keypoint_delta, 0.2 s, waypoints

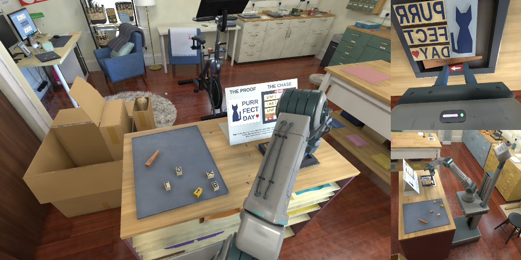R 484 679 563, 0 100 0, 96 0 28, 35. Base. Camera 720, 0 67 75, 100 0 0

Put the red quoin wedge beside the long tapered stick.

R481502494509500501490501496 B500500500
